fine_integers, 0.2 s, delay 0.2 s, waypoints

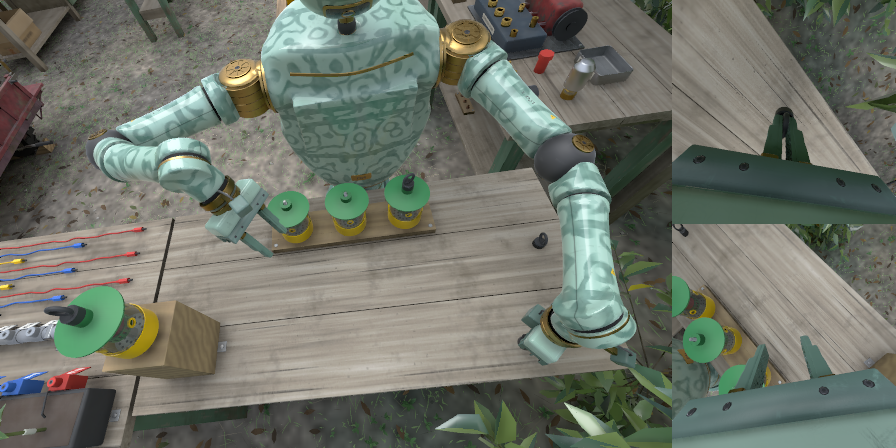R 432 -201 1059, 23 41 -88, 87 -50 0, 46. L 643 283 887, 0 0 -100, 60 -80 0, 7. Base. Camera 726 -33 1581, -51 -7 -86, 8 99 -12
43210,-20072,105865,-24501,-14157,-6083,4574,64252,28290,88722,29756,10007,-4,660,0,0,0

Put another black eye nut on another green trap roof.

43172,-20102,105805,-24501,-14145,-6085,4574,59405,21864,93317,29768,9945,-30,602,-40,84,0
